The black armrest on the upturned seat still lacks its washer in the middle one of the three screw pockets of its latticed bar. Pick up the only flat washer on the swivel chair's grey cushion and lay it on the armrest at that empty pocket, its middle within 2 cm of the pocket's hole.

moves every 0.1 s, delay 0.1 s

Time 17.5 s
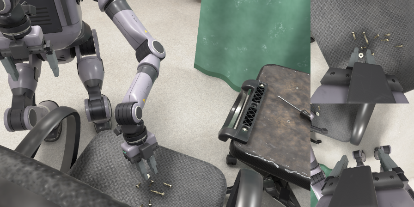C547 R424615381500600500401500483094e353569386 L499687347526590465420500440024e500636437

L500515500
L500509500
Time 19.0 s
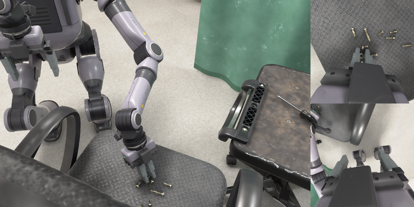C547 R424615381500600500401500483094e353569386 L499692347527590465420500440016e498638437

hold
hold
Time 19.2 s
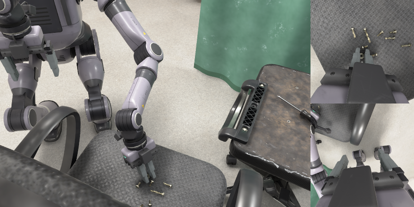C547 R424615381500600500401500483094e353569386 L499692347526590465420500440016e498638437

hold
L501492501
L504481503
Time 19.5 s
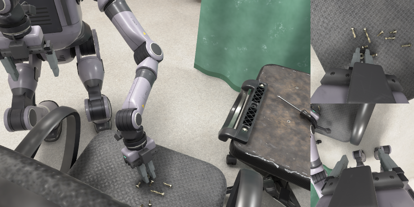C547 R424615381500600500401500483094e353569386 L499691347526590465420500440016e499637437

L510468506500499500500
L517463510500498500500
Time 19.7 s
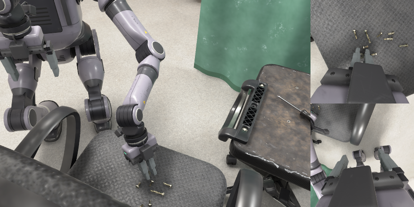C547 R424615381500600500401500483094e353569386 L501684348526590465420500440016e501636438

L526463515500496500500
L532467520500496500500
